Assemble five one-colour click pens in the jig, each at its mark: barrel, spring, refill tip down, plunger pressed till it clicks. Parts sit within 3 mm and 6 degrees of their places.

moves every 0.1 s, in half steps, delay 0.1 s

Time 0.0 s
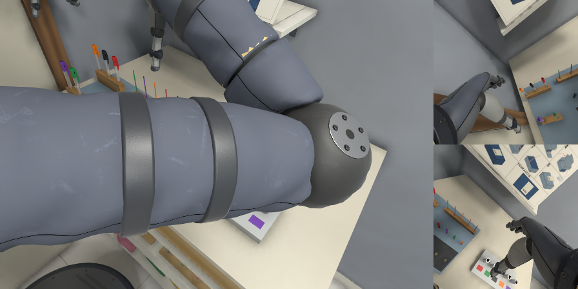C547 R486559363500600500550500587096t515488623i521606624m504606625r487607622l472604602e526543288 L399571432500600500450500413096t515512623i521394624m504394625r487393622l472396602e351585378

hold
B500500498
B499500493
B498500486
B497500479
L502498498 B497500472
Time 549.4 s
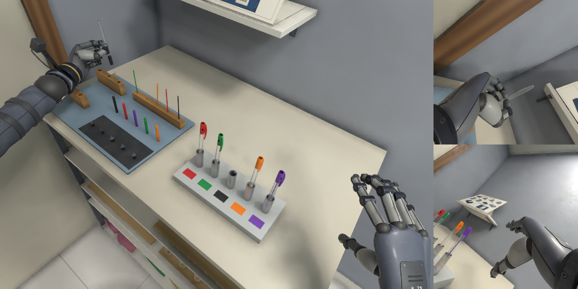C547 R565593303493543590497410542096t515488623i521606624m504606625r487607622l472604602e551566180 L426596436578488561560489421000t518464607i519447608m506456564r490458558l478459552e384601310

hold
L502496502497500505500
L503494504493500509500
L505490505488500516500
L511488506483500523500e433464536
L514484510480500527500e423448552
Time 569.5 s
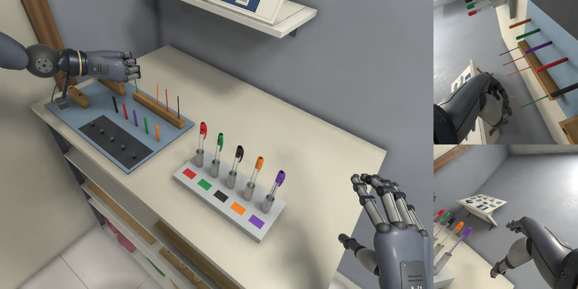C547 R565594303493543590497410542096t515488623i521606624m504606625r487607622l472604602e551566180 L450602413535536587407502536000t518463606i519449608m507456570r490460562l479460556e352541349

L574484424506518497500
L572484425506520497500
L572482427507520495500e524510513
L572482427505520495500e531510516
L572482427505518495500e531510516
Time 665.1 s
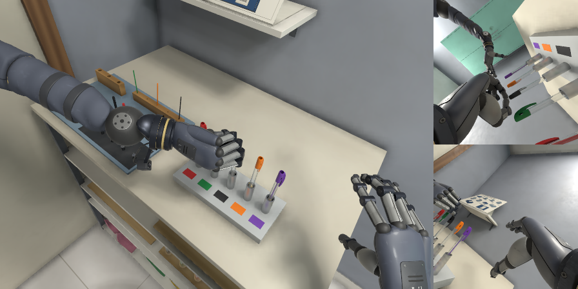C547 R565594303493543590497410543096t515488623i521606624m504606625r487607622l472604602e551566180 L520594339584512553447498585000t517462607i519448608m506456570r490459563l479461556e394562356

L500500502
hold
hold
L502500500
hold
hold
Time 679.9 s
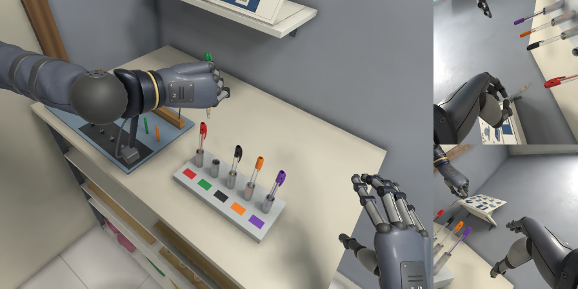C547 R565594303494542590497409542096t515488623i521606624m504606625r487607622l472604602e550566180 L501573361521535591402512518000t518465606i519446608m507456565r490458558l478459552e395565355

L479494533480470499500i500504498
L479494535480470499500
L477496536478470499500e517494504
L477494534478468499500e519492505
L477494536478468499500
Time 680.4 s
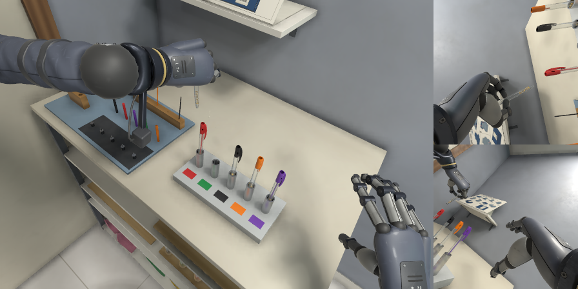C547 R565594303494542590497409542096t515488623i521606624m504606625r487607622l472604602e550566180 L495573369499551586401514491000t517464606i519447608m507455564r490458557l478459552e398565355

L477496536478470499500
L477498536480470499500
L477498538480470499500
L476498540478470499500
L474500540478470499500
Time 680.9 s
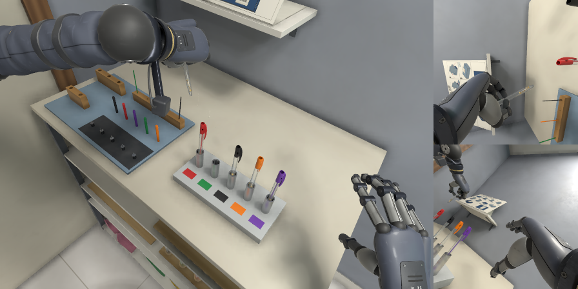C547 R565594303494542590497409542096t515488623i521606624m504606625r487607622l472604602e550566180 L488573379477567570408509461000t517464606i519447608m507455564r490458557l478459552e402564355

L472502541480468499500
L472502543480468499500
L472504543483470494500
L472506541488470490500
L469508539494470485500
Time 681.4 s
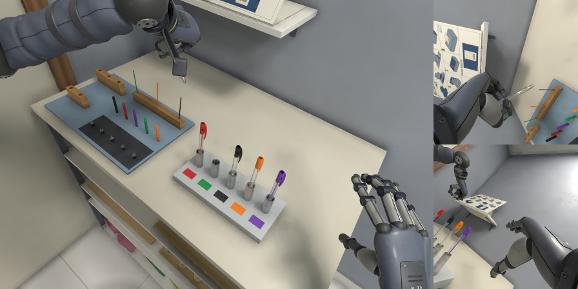C547 R565594303494542590497409542096t515488623i521606624m504606625r487607622l472604602e550566180 L479574390462580546425503433000t517464606i519447608m507455564r490458557l478459552e404563355

L469506539497470482500e484502500
L469508539497470480500
L470512541497470480500
L468514541497470482500
L466514543499470482500
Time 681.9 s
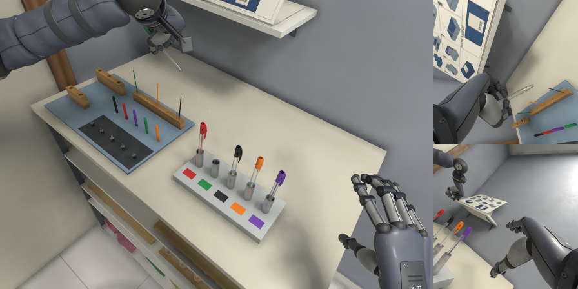C547 R565594303494542590497409542096t515488623i521606624m504606625r487607622l472604602e550566180 L471577400466588533448511415000t517464606i519447608m507455564r490458557l478459552e400565355

L466516543499470482500
L466516543497470482500
L466516543497472480500
L466516543499472480500
L464516542499470482500
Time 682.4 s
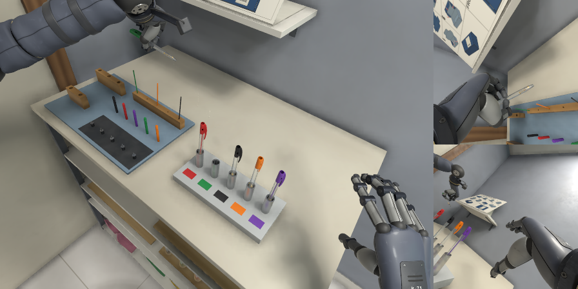C547 R565594303494542590497409542096t515488623i521606624m504606625r487607622l472604602e550566180 L463582410473594523473516405000t517464606i519447608m507455564r490458557l478459552e397567354

L464516542497470482500
L466516541497470480500
L466516543499470480500e492498499
L466518541499470482500
L464516542497472482500
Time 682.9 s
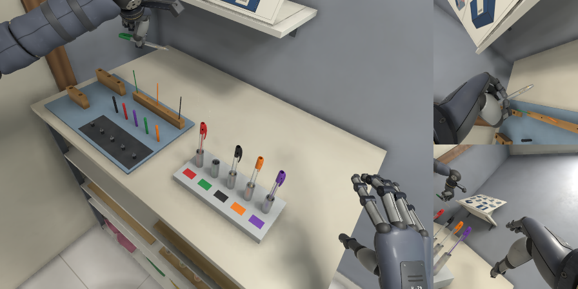C547 R565593303494542590497409542096t515488623i521606624m504606625r487607622l472604602e550566180 L455586422485598515503516401000t518464606i519447608m507455564r490458557l478459552e395569353

L466518541497472482500
L466516541497470482500
L466516541497470482500
L465516539499472482500
L469516535499472482500
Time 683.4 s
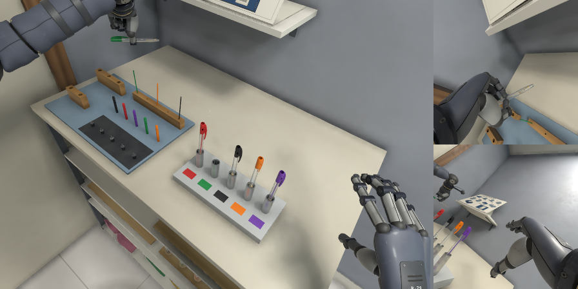C547 R565594303494542590497409542096t515488623i521606624m504606625r487607622l472604602e550566180 L446591433499599510532510406000t518464606i519447607m507455564r490458557l478459552e396568353

L474516530497470482500
L479516523497470482500
L481522521497474482500
L479546525500482488500
L476574530
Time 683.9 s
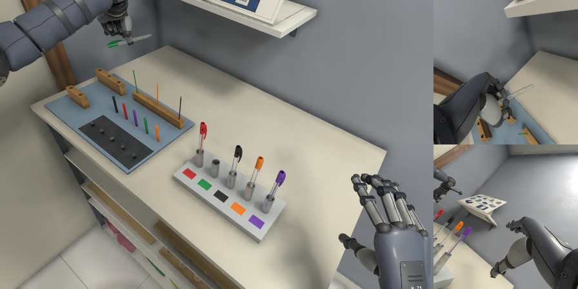C547 R565594303494542590497409542096t515488623i521606624m504606625r487607622l472604602e550566180 L440596440513599509556500417000t518464606i519447607m507456564r490458557l478459552e398568353

L483588521500498500500
L491584509
L498566500
L502542498t500497498i500503499
L500520498
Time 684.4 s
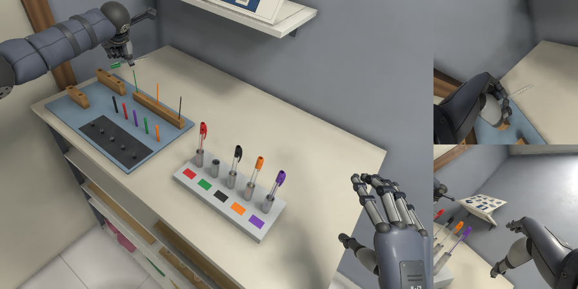C547 R565594303494542590497409542096t515488623i521606624m504606625r487607622l472604602e550566180 L437617444513599509557500418000t518463606i519448607m507456564r490458557l478459552e401572350

hold
Lt500496498
hold
L500500500502500498500
L499502496505494493500
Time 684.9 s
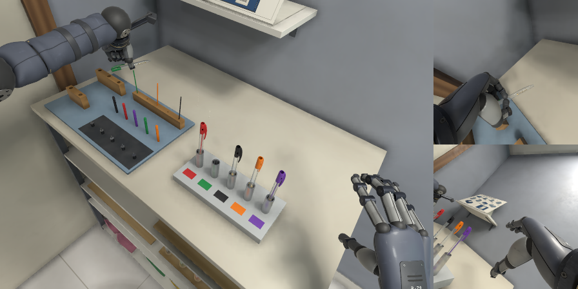C547 R565594303494542590497409542096t515488623i521606624m504606625r487607622l472604602e550566180 L437618444514599510557500418000t517463606i519449607m507456564r490458557l478459552e400573350

L497506494508488487500e478514491
L497508494512492482500
L495510497515498480500
L493502495522500472500
L489492494529500461500
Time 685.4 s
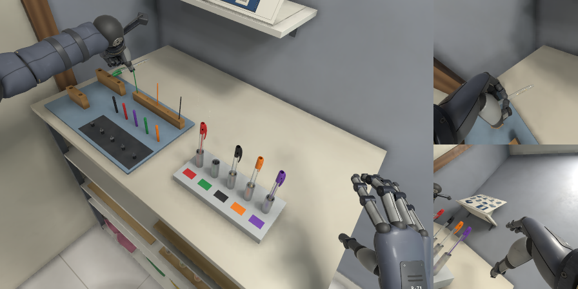C547 R565594303494542590497409542096t515488623i521606624m504606625r487607622l472604602e550566180 L437620443527594521561500421000t517463607i519449607m507456564r490458557l478459552e395577347

L484482488539500448500
L479474483548500438500
L475476479551500434500
L471480480553500432500
L470488478551500432500
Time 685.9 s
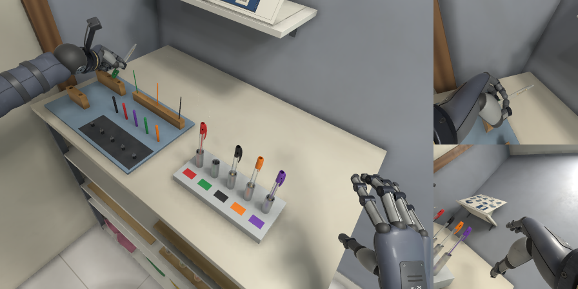C547 R565593303494542590497409542096t515488623i521606624m504606625r487607622l472604602e550566180 L433613441567554551561499421000t517463607i519449607m507456564r490458557l478459552e376589330

L470496476547500436500
L474504477539498448500
L483508482531498461500
L493506491517500479500t501495497i500502500
hold
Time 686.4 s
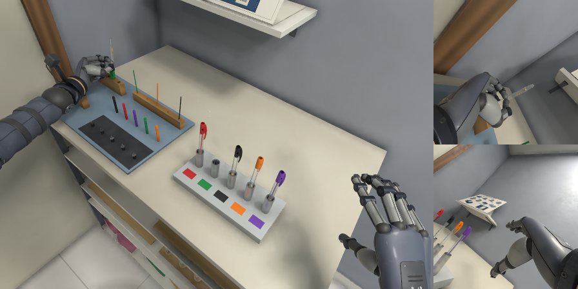C547 R565594303494542590497409542096t515488623i521606624m504606625r487607622l472604602e550566180 L427610436580499560560498420000t517463607i519449607m507456564r490458557l478459552e387602311

L498500500502498498500
L500500500
hold
hold
hold
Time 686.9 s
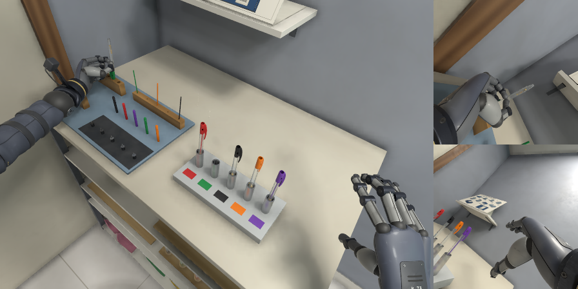C547 R565594303494542590497409542096t515488623i521606624m504606625r487607622l472604602e550566180 L427610436579497561561499421000t517464607i519449607m507456564r490458557l478459552e389602310

hold
L502500502497502505500
L505500503493502509500
L507498507488500516500
L512496510483500523500
L514496512478500528500
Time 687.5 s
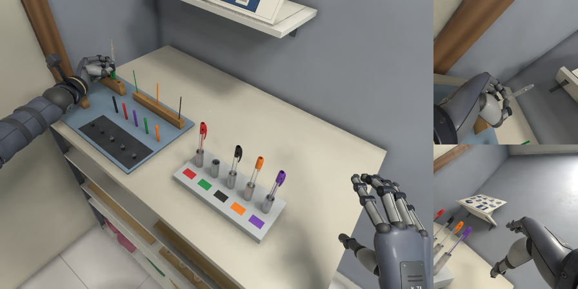C547 R565594303494542590497409542096t515488623i521606624m504606625r487607622l472604602e550566180 L428610437579508560560499420000t517464607i519449607m507456564r490458557l478459552e384601313

L514498512476500532500
L514498512476502532500e452464545
L514500512476502532500e457458553
L514502510476500532500e469458553
L511506508476500532500
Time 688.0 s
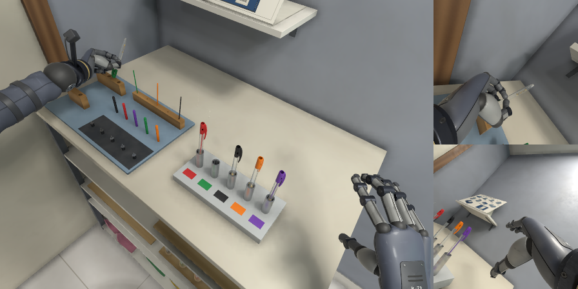C547 R565593303494542590497409542096t515488623i521606624m504606625r487607622l472604602e550566180 L432611440574538555560499420000t517464607i519449607m507456564r490458557l478459552e375594322

L511506508476502532500
L511506508476502532500
L512506510476500532500
L512508510476500530500
L513506508476500530500
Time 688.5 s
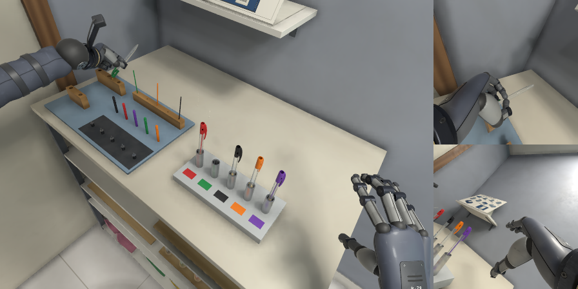C547 R565594303494542590497409542096t515488623i521606624m504606625r487607622l472604602e550566180 L434614442558569544560500420000t517464607i519449607m507456564r490458557l478459552e375585334

L511506508476500532500
L511506506476500532500
L509506507476500532500
L509504505476500532500i500501501
L508500503478500530500
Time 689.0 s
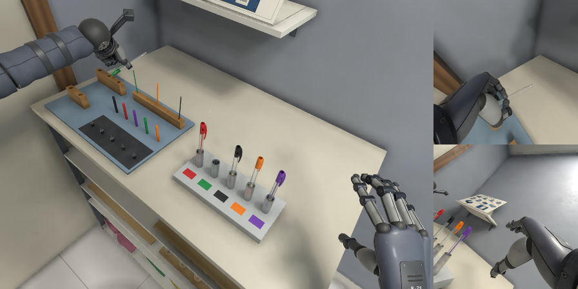C547 R565594303494542590497409542096t515488623i521606624m504606625r487607622l472604602e550566180 L436617443535590526561500420000t517464607i519449607m507456564r490458557l478459552e387578345

L513478494481500523500
L520452483486500516500t500496499i501504498
L526426470493500509500
L533408461e500484512
L538404454
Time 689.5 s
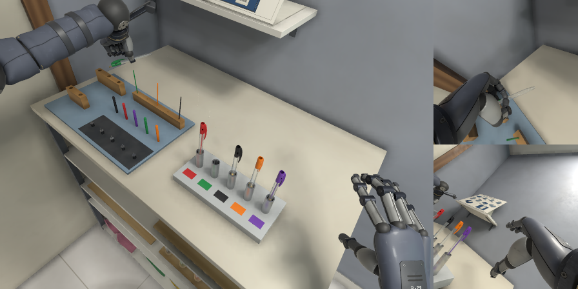C547 R565594303494542590497409542096t515488623i521606624m504606625r487607622l472604602e550566180 L440608439517598512561499420000t517462606i520449608m507456564r490458557l478459552e396572350

L539412450500502502500
L534440459501512508500
L526466472500524516500
L521480477501530520500
L521484475503530518500
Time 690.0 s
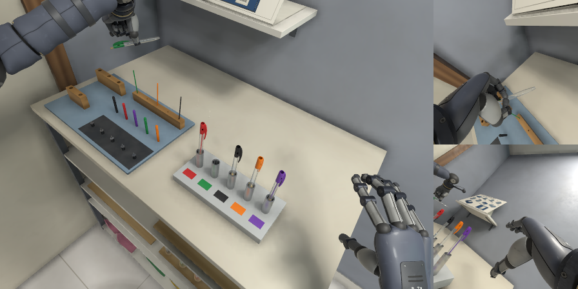C547 R565594303494542590497409542096t515488623i521606624m504606625r487607622l472604602e550566180 L449590428512599512553504415000t517462606i520449608m507456564r490458557l478459552e397569352

L524484470503530518500
L528484468501530520500
L530484467501530520500
L530486467501530520500
L530484467503530518500t501495498
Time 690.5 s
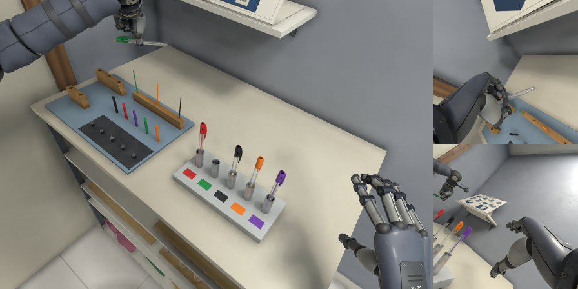C547 R565594303494542590497409542096t515488623i521606624m504606625r487607622l472604602e550566180 L455585420497599513526513404000t517462606i520449608m507456564r490458557l478459552e396568353

L527484466503530518500e497488507
L527486466501530520500
L528486468501530520500
L528484468503530518500
L527484466503530518500
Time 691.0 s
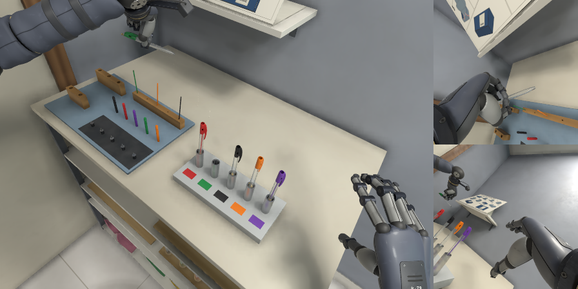C547 R565594303494542590497409542096t515488623i521606624m504606625r487607622l472604602e550566180 L462581412483597518496517402000t517461607i520449608m507456564r490458557l478459552e397566354

L527484466501530520500
L527486466501530520500
L526486468503528518500
L526486468503528518500
L527486466501530518500
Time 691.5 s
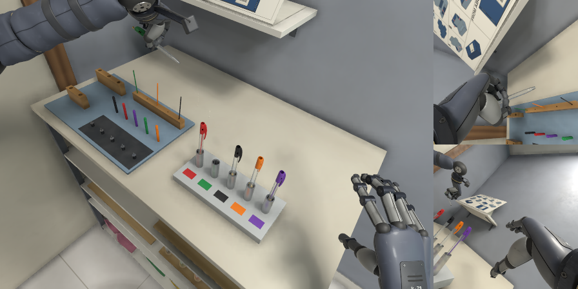C547 R565594303494542590497409542096t515488623i521606624m504606625r487607622l472604602e550566180 L469577402471592527464516408000t517461607i520449608m507456564r490458557l478459552e399563356

L527486466501530520500
L525488466503530520500
L526490468503528518500
L524492468501528518500
L524492468501528518500
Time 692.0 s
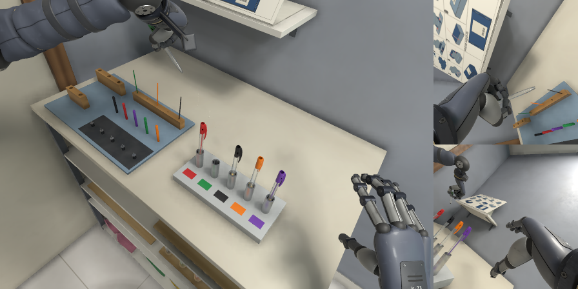C547 R565594303494542590497409542096t515488623i521606624m504606625r487607622l472604602e550566180 L476573393464585538438509422000t517461607i520449608m507456564r490458557l478459552e403561357

L522492470503528518500e509484507
L522494469503530518500
L522494469508528513500
L522496469513526506500
L520496469516524502500
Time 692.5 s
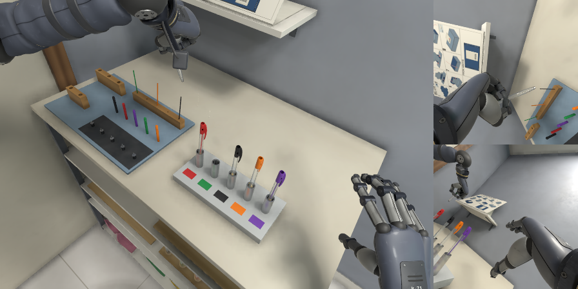C547 R565594303494542590497409542096t515488623i521606624m504606625r487607622l472604602e550566180 L481571386463578550421501439000t517461607i520449608m507456564r490458557l478459552e405558358

L520498469516524500500
L520498469516524500500t501495497
L518500469516524500500
L518500471518524499500
L518500471518524499500
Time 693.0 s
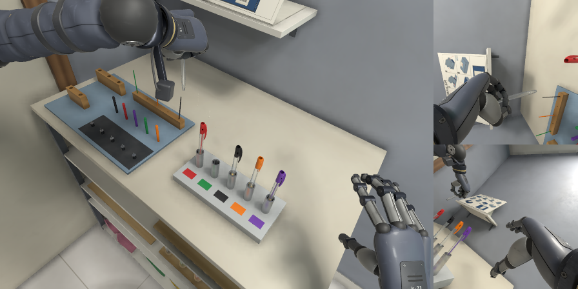C547 R565594303494542590497409542096t515488623i521606624m504606625r487607622l472604602e550566180 L487570379476569568409508460000t518460606i520449608m507456564r490458557l478459552e403559357

L518500471516522502500
L516502471516522502500
L516504471516524502500
L516504471516524500500
L516502473516524500500
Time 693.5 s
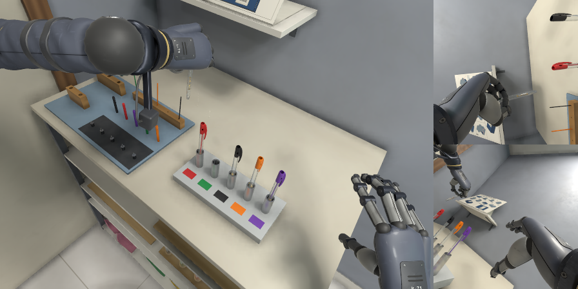C547 R565594303494542590497409542096t515488623i521606624m504606625r487607622l472604602e550566180 L493570371492556582402512482000t518460606i520449608m507456564r490458557l478459552e400561357

L517502475516524500500e488496502
L517504475516524500500e488494502
L516504473516522500500
L516504473516522502500
L517502475516524502500
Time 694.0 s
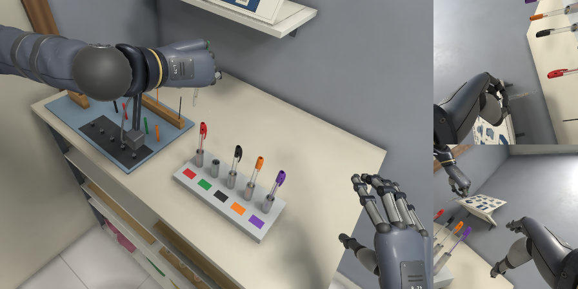C547 R565594303494542590497409542096t515488623i521606624m504606625r487607622l472604602e550566180 L498571365511543590401513505000t518460606i520449608m507456564r490458557l478459552e397561357

L515502476516524500500
L513504478514522500500
L508504487510512501500
L503500495504504499500
hold
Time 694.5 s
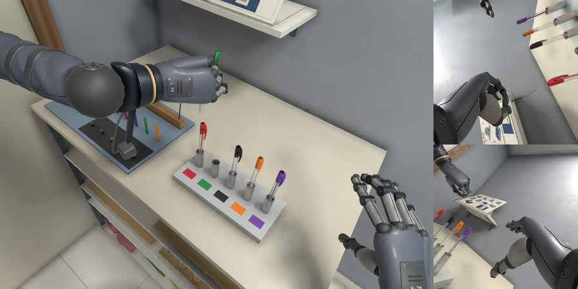C547 R565594303494542590497409542096t515488623i521606624m504606625r487607622l472604602e550566180 L502571359527531591404511525000t518460606i520449608m507456564r490458557l478459552e395561357

hold
L507502491506510501500
L513504480512518502500
L515504476516522502500
L515502478516522500500
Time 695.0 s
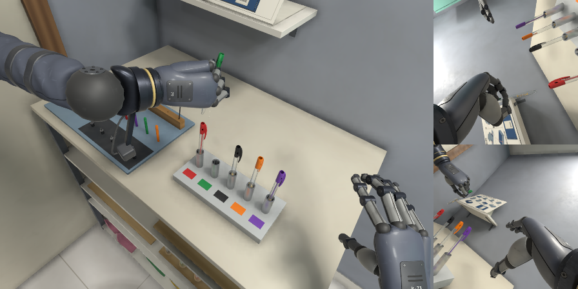C547 R565594303494542590497409542096t515488623i521606624m504606625r487607622l472604602e550566180 L504571357533527590406509532000t518460606i520449608m507456564r490458557l478459552e394561357

L513506480516522500500
L512508482514522500500
L508508487514522500500
L506516489514522500500e482490503
L508548487508524501500
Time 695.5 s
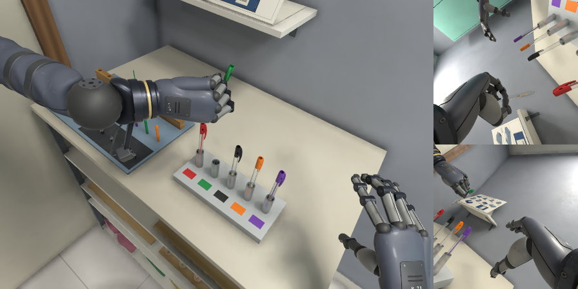C547 R565594303494542590497409542096t515488623i521606624m504606625r487607622l472604602e550566180 L508572351551514585414503551000t518460606i520449608m507456564r490458557l478459552e391560357

L510580484500524502500
L506596489496522503500
L501590494496520503500
L498570498498516502500
L498546500498510500500
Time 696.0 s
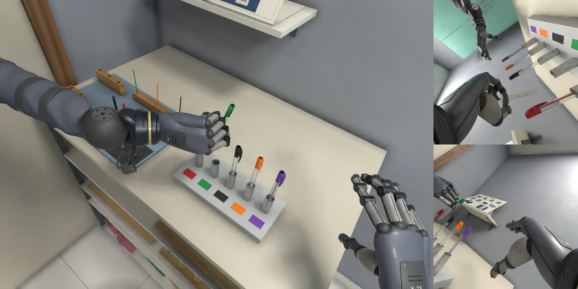C547 R565594303494542590497409542096t515488623i521606624m504606625r487607622l472604602e550566180 L510591348567513573426501568000t518460606i520449608m507456564r490458557l478459552e386567352

L498522500
hold
L500500500
Lt500498499i500502498
Lm500500502r500500501l500500501
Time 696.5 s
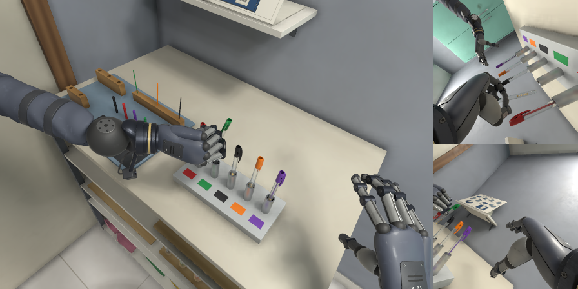C547 R565594303494542590497409542096t515488623i521606624m504606625r487607622l472604602e550566180 L510598348570514570429501571000t518460606i520449608m507456564r490458557l478459552e384571349

L500498500497500496500i500503498r500501502
L500500500495500493500t501497499i501504498r500500501e495514491
L500504500490500487500m500500499l501500500
L498506500486500484500r500499499l501500499
L498508500485502482500
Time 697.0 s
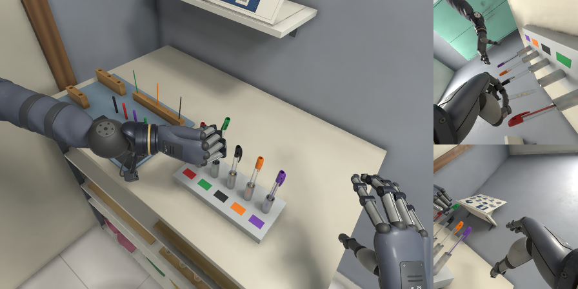C547 R565594303494542590497409542096t515488623i521606624m504606625r487607622l472604602e550566180 L510598348571513569430508571000t518460606i520449608m507456566r490458558l478459553e383575347

L498510500485500482500
L496522501490500487500
L498528500495500493500
L500534500
L500536500
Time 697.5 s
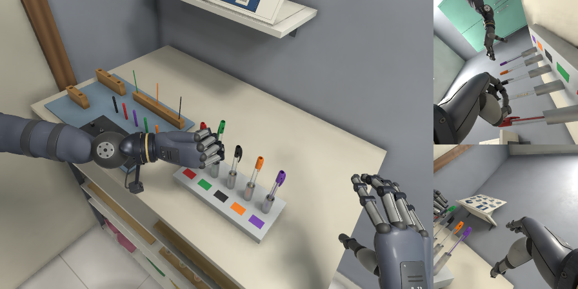C547 R565593303494542590497409542096t515488623i521606624m504606625r487607622l472604602e550566180 L510603348573512568432524569000t518460606i520449608m507456565r490457558l479459552e380586335

L498530500
L500522500502500498500
L500516498
L498514498502500500500
Lt500500499i500500499m500500502r500501501l500500501
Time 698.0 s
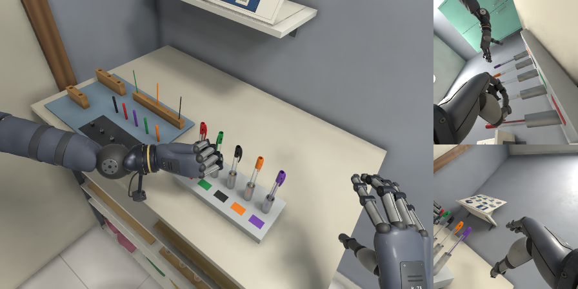C547 R565594303494542590497409542096t515488623i521606624m504606625r487607622l472604602e550566180 L510610348573510568432524569000t518460606i520449608m507456565r490457558l479459552e382585337

L500504500t500505500i499493500m500500506r500502504l501502503
Lt500508502i499489500m500502508r500503505l500501504
Lt500507501i498489500m500501507r500501506l500501503
Li498491500l500500502
Li498491501r500500502l500500502
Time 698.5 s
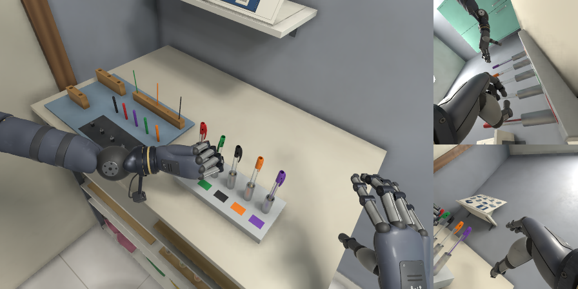C547 R565594303494542590497409542096t515488623i521606624m504606625r487607622l472604602e550566180 L509611348573510568432524569002t518467607i519442607m507457573r490460563l479461556e382585337

L501496494r500500501
Li500500501l500500502
Li500503500
hold
hold
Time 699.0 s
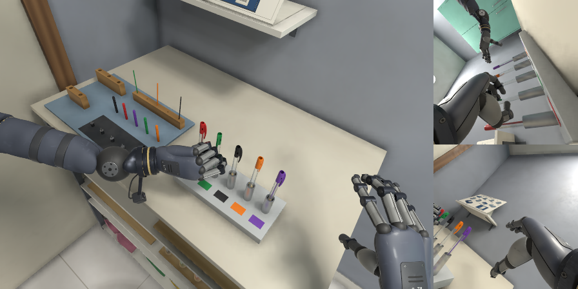C547 R565594303494542590497409542096t515488623i521606624m504606625r487607622l472604602e550566180 L510611347573510568432524569008t518469607i517435608m507457574r490460566l478461559e382585337

Li500501500
L500500498
L491500493
L482498485
L467494470
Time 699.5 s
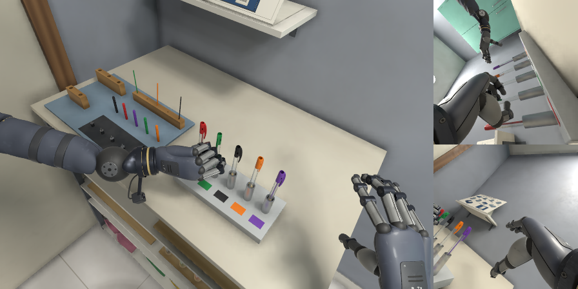C547 R565594303494542590497409542096t515488623i521606624m504606625r487607622l472604602e550566180 L508611347573510568432524569006t518469607i518437608m507457574r490460566l478461559e380585336

L462484463
L472452474
L489422492
L500416498
L502426500
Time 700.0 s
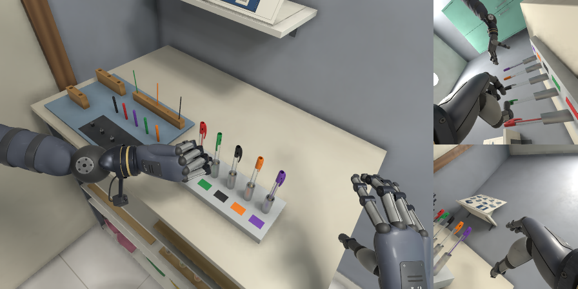C547 R565593303494542590497409542096t515488623i521606624m504606625r487607622l472604602e550566180 L502601341573510568432524569006t518469607i518437608m507457574r490460566l478461559e372586331

L500444500
L500464500
L500484500
L500494500
hold
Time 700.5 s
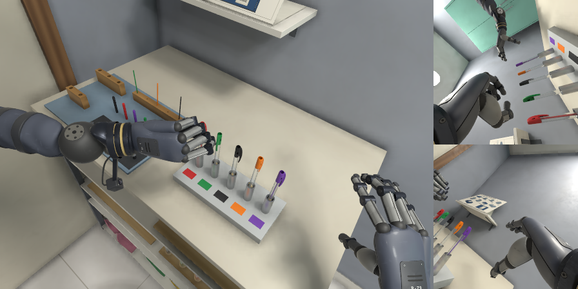C547 R565594303494542590497409542096t515488623i521606624m504606625r487607622l472604602e550566180 L502589341573510568432524569006t518469607i518437608m507457574r490460566l478461559e372582337

hold
L500500500
Lt500503504i500497505m499500504
Lt500514514i499484515m498495523
Lt501529517i500469516m497472543
Lt499534512i505467510m501448543
Lt498528502i503478501m502448525
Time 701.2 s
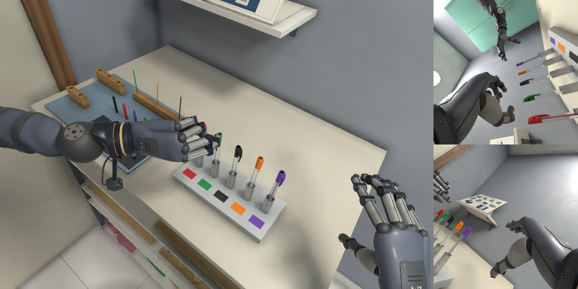C547 R565594303494542590497409542096t515488623i521606624m504606625r487607622l472604602e550566180 L502588341573510568432524569034t518484621i518417623m505452600r490460566l478461559e372582337

Lt497515498i505491499m501464506
Lt498507498i503496499m501483500
hold
hold
L500492500t500488502i500507501m500508500
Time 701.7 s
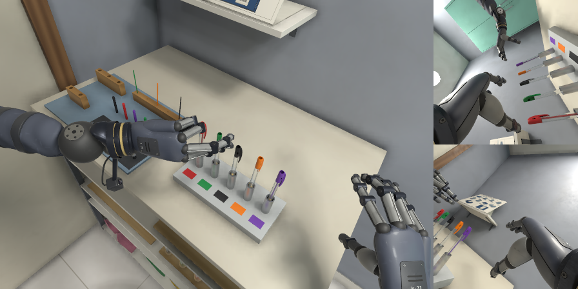C547 R565594303494542590497409542096t515488623i521606624m504606625r487607622l472604602e550566180 L502588341573510568432524569096t515512623i524394624m507394625r490460566l478461559e372582337

L500482500t500482502i500512501m500512500
L498472500i500514500m500512500
L498468500t500489500i500511500m500512500
L500470500t500489500i500512500m500512500
L500478500t500487500i500513500m500512500
